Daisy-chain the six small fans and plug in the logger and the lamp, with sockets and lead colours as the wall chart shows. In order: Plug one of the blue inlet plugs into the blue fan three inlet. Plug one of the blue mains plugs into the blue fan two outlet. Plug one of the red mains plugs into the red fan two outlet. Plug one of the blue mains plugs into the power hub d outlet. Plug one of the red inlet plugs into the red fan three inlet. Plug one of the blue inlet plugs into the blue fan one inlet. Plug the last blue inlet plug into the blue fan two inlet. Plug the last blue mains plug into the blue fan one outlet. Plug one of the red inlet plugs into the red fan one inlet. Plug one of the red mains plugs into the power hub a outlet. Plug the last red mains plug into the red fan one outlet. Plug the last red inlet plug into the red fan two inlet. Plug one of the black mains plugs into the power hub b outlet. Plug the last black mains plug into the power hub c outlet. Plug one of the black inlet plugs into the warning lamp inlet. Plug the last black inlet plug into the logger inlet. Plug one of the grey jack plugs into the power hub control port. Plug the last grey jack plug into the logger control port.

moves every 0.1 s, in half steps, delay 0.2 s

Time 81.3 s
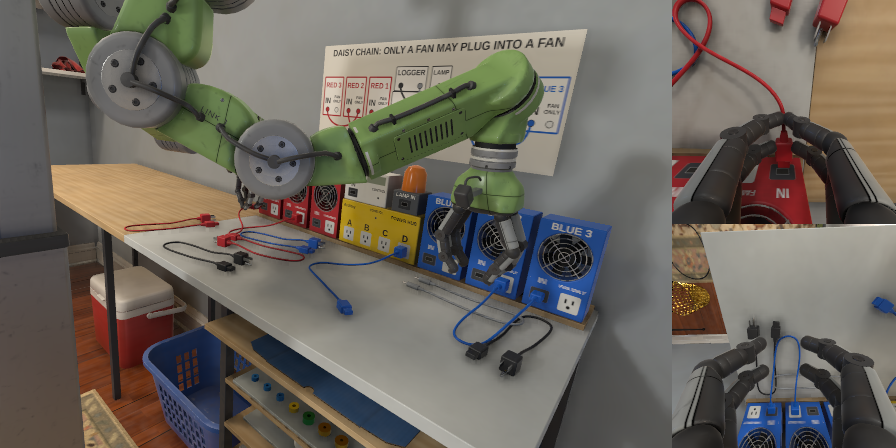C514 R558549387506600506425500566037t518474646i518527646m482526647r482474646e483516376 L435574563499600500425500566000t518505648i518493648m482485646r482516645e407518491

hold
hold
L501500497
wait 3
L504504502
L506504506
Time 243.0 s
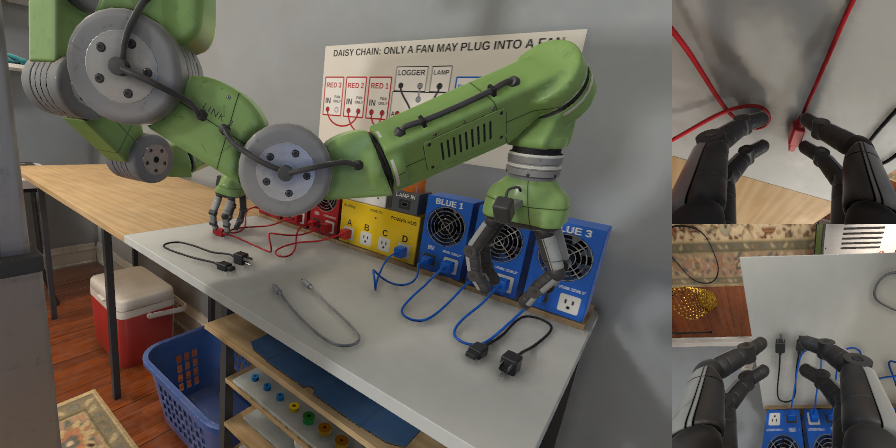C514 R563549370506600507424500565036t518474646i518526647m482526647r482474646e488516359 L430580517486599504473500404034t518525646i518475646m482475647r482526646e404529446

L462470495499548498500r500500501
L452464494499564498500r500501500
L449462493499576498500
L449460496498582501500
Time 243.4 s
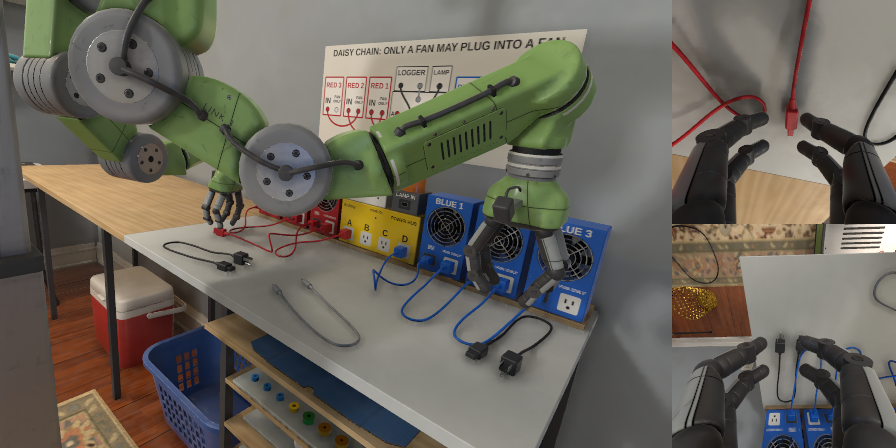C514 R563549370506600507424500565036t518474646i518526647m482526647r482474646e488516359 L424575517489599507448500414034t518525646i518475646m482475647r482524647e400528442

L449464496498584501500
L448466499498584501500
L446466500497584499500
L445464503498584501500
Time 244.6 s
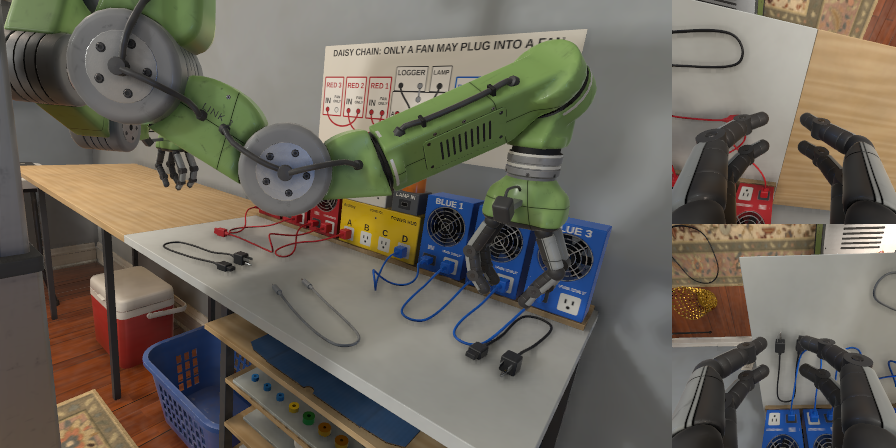C514 R563549370506600507424500565036t518474646i518526647m482526647r482474646e488516359 L393551519506600507420500560034t518525646i518475646m482475647r482525646e392512441

hold
L499502498
hold
hold
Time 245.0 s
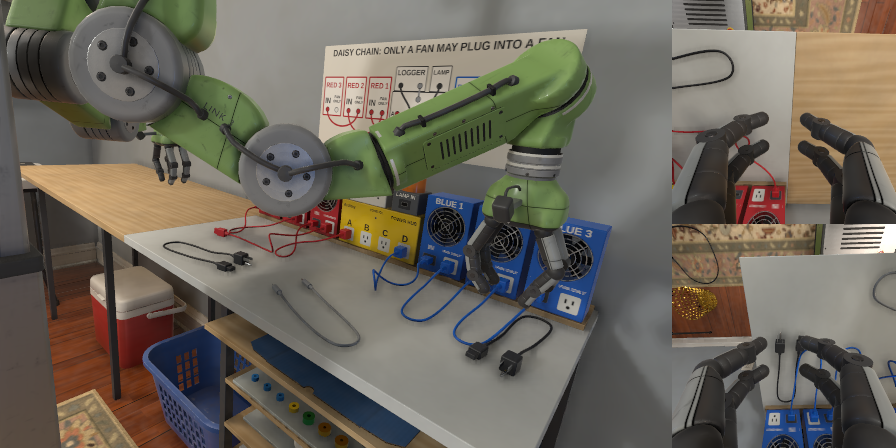C514 R563549370506600507424500566036t518474646i518526647m482526647r482474646e488517359 L391550519505600506425500566034t518525646i518475646m482475647r482525646e392510441

B501508500
B503522500
B505537499
B506547499
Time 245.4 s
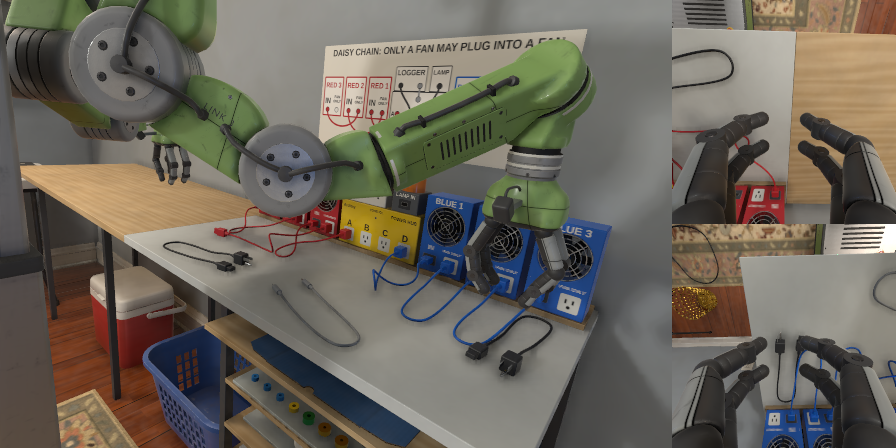C514 R563550370505600507424499565036t518474646i518526647m482526647r482474646e486517362 L391549520505600507424499565034t518525646i518475646m482475647r482525646e389510444

B506552500
L493506504499500498500 B506551500
B505542500
B504528499
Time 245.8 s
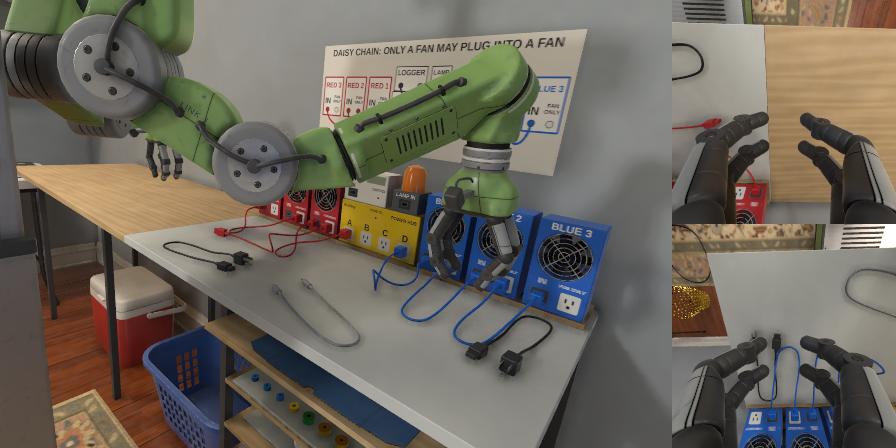C514 R548549386506600506424500566036t518474646i518526647m482526647r482474646e472517377 L377550536505600506424500565034t518525646i518475646m482475647r482525646e376510459

B502512500
hold
hold
hold
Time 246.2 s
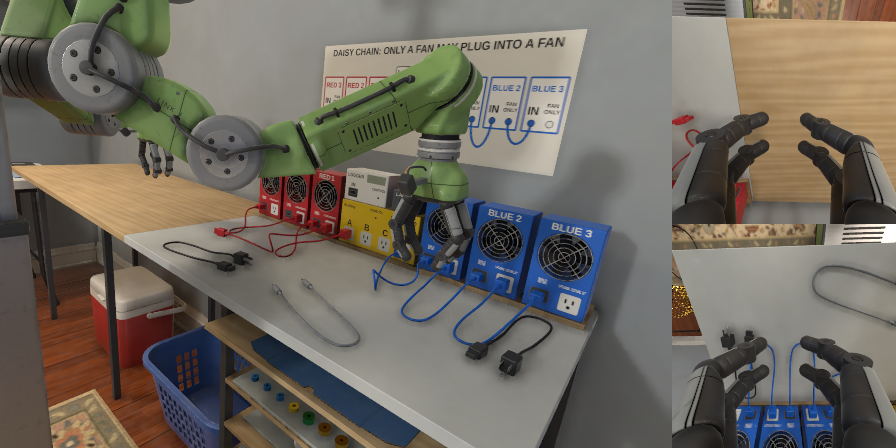C514 R542549394506600506425501566036t518474646i518526647m482526647r482474646e468517382 L370550543506600506424501566034t518525646i518475646m482475647r482525646e371510464

hold
hold
hold
hold
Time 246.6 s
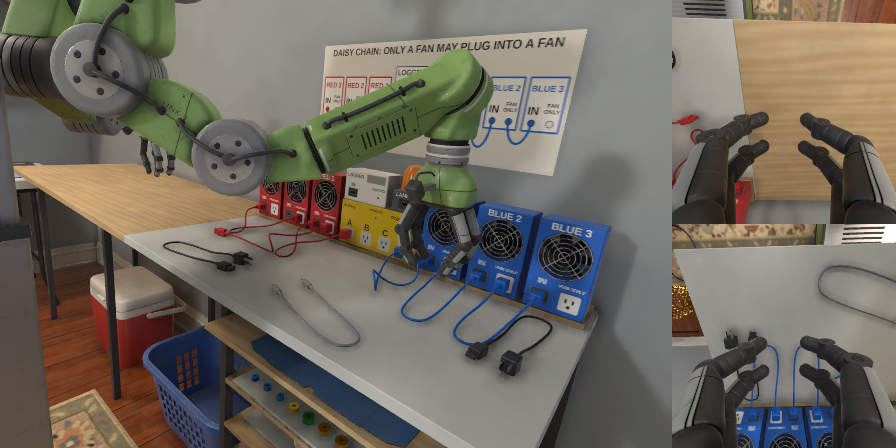C514 R543549392506600507425500566036t518474646i518526647m482526647r482474646e468517382 L371549542505600506424500566034t518525646i518475646m482475647r482525646e371510464

hold
hold
R491504505500498500500i500499500m500499500r500501500
R481504519500494500500t500506499i500491498m500490498r500509498
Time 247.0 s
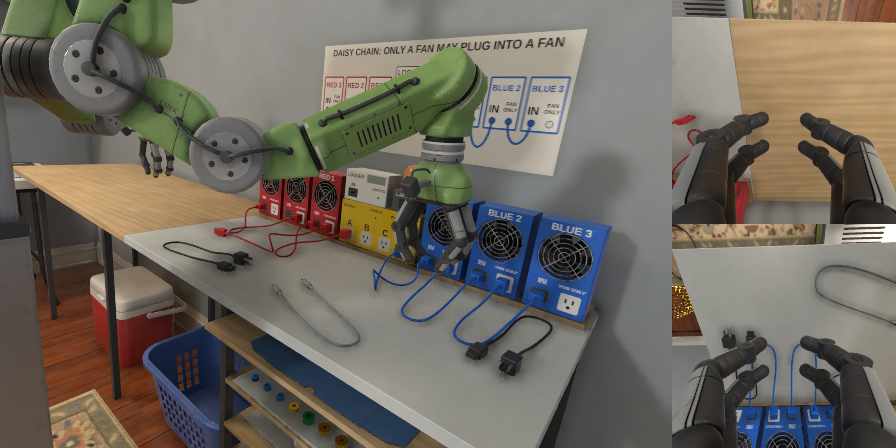C514 R542549393506600507425500566036t518474646i518526647m482526647r482474646e467517382 L371550543506600506424500566034t518525646i518475646m482475647r482525646e371510465

R470506539500488500500t500502500i500498500m500498500r500502500e475486506 Le501498502
R464508560500482500500t500505499i500493498m500493498r500506498
R465512585500476500500t500511497i500484495m500485495r500516495
R469514603500470500500t500500501i500501501m500502501r500499501
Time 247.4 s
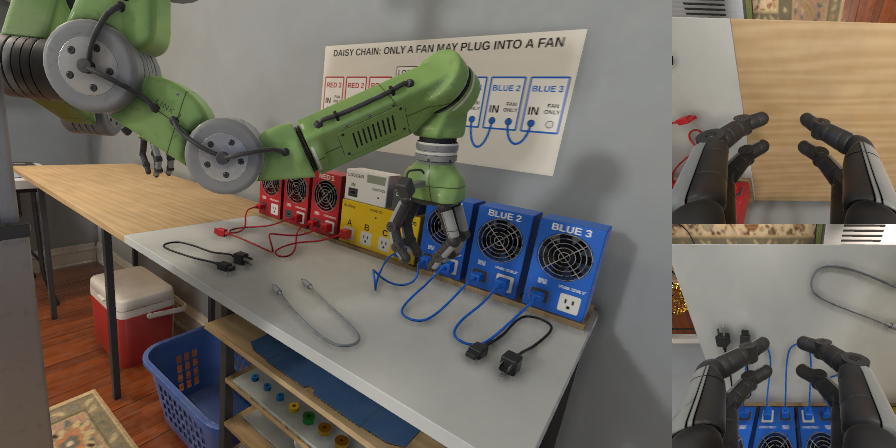C514 R538550398505600507421500561028t518478646i518522646m482521646r482478646e463516383 L371549542505600506424500566034t518525646i518475646m482475647r482525646e371510465

R465512612500466500500
R454514610501464502500
R442512605503464501500m500504501
R433510602503464501500t500499500
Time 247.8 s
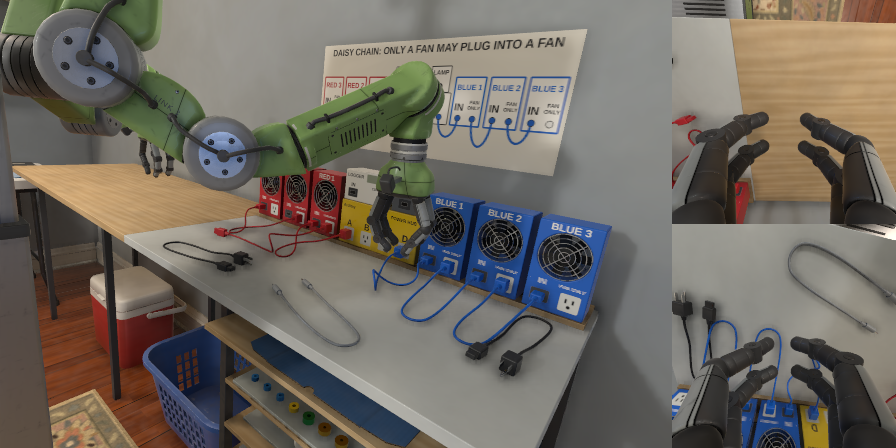C514 R531552420504600506410501543025t518479647i518520646m482520646r482480646e462517388 L371550542505600506424500566034t518525646i518475646m482475647r482525646e371510465

R425510597503464501500
R421510590503462501500
R415512584501462502500
R410512578501462502500
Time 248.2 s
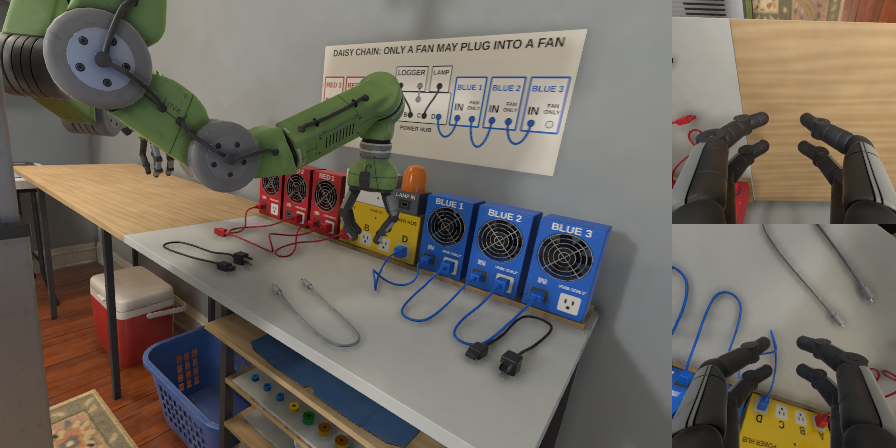C514 R517554440502600508402501518028t518477647i518522647m482522647r482478647e459519391 L371550542506600506424500566034t518525646i518475646m482475647r482525646e371510465

R403512571501460502500
R396510563503460501500
R392512554501458502500
R389512549501456502500
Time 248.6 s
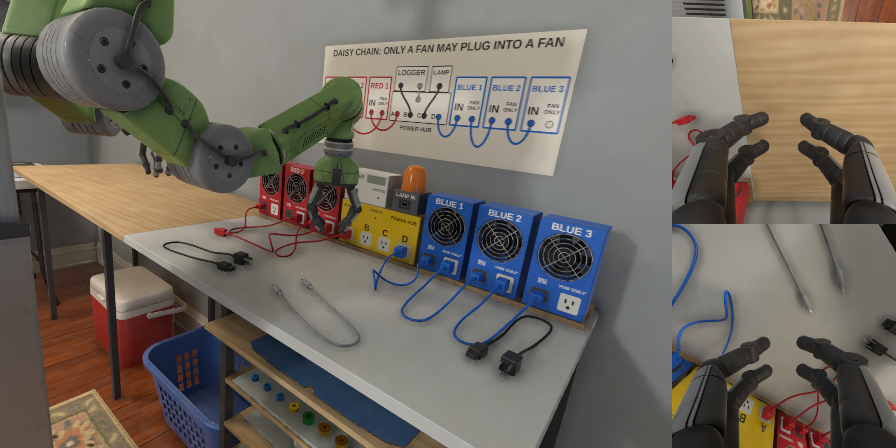C514 R498556456500600507400501491029t518477647i518522647m482522647r482478647e455520393 L371550543505600506424500566034t518525646i518475646m482475647r482525646e371510465

R390514550501454502500
R393514555501454502500
R401512567501454502500
R407512578501454502500
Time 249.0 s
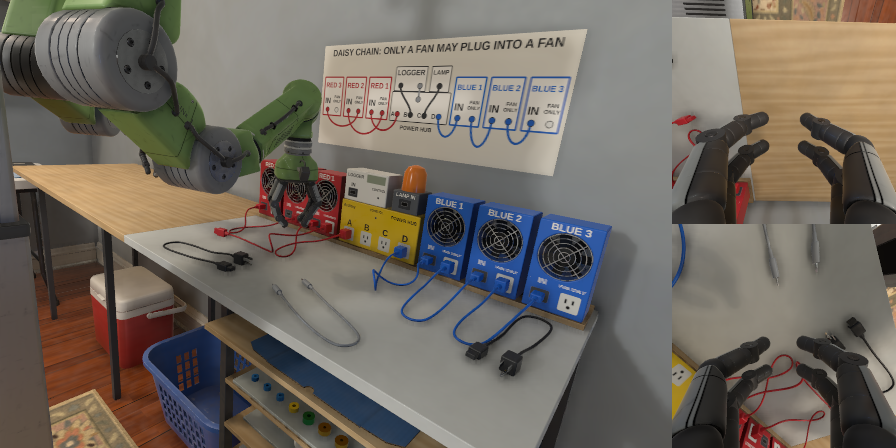C514 R476558467498600507408501461029t518477647i518522647m482522647r482478647e451521395 L371550542506600506424500566034t518525646i518475646m482475647r482525646e371510465

R412512586501456502500
R414512590501460502500
R413512592501462502500
R413512592504464502500
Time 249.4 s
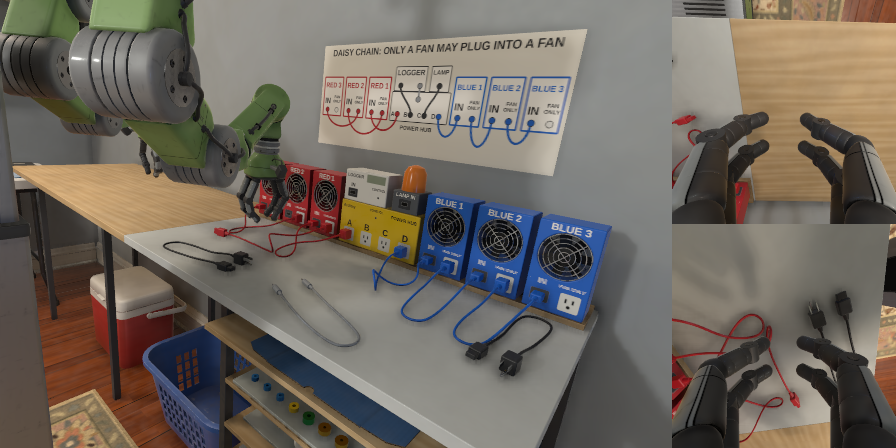C514 R457560483496600505425500434029t518477647i518522647m482522647r482478647e449519409 L371550543505600506424500566034t518525646i518475646m482475647r482525646e371510465

R415514591504466502500
R419522587503470501500
R435536570503476501500
R455548549503482501500
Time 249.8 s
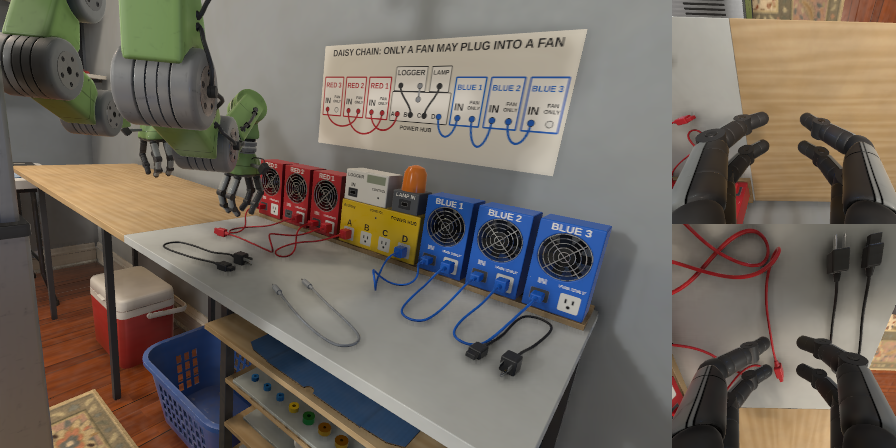C514 R439563502494600503444499417029t518477647i518522647m482522647r482478647e444515426 L371550543506600506424500566034t518525646i518475646m482475647r482525646e371510464

R479544522504490502500
R494532506
R502520499
hold
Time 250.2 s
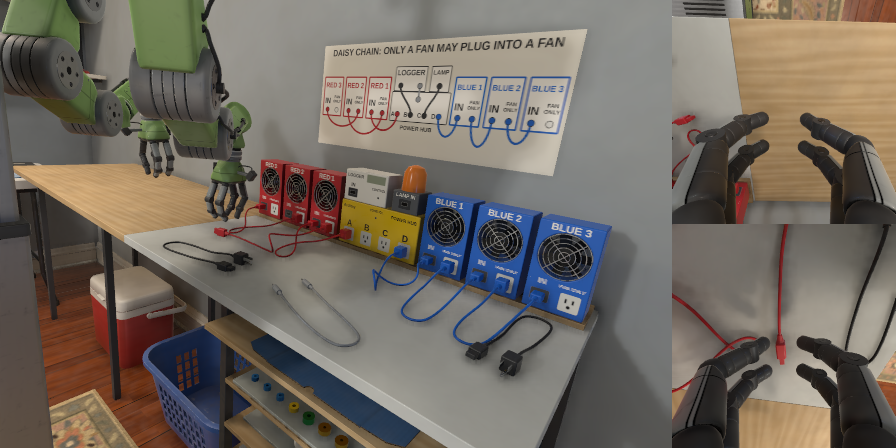C514 R431572511494600502453499412029t518477647i518522647m482522647r482478647e442514432 L370550543506600506424500566034t518525646i518475646m482475647r482525646e371510464

hold
R502502499
hold
hold
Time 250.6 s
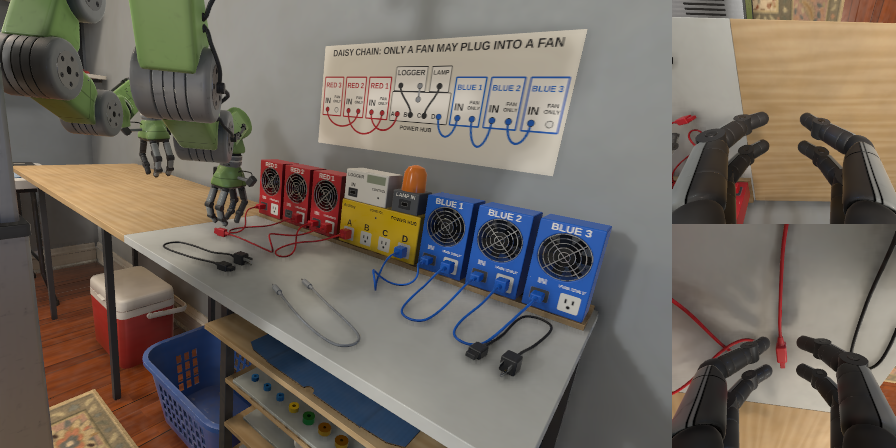C514 R431573511494600504453500412029t518477647i518522647m482522647r482478647e442515432 L371550543506600506424500566034t518525646i518475646m482475647r482525646e371510464

hold
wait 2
R500500496
hold
R501500497
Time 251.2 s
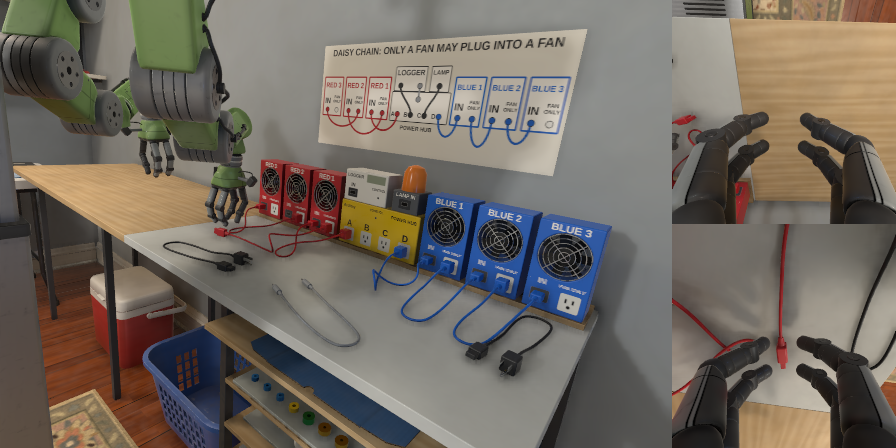C514 R431573511493600504453500412029t518477647i518522647m482522647r482478647e442515432 L371550543506600506424500566034t518525646i518475646m482475647r482525646e371510464

hold
hold
R503510501500496500500
R505520501500494500500
R505534501499494498500
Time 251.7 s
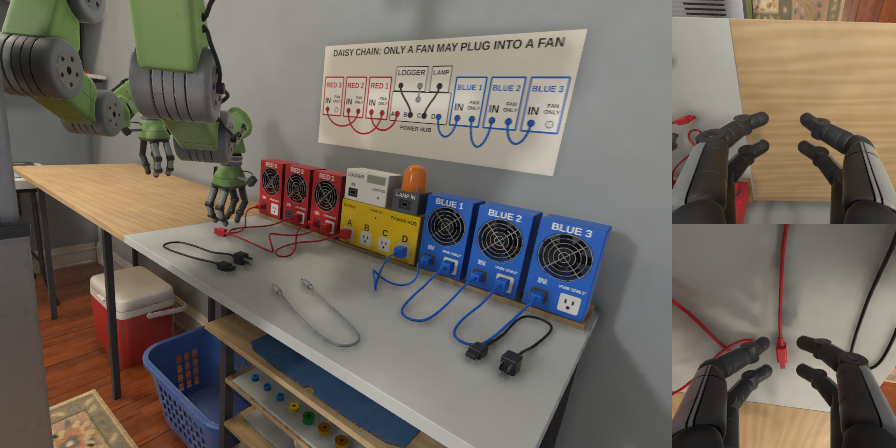C514 R431574511494600503454500411029t518477647i518522647m482522647r482478647e442515432 L371550543506600506424500566034t518525646i518475646m482475647r482525646e371510464

R504542502499494498500
R503538501
R502528499
R501516497
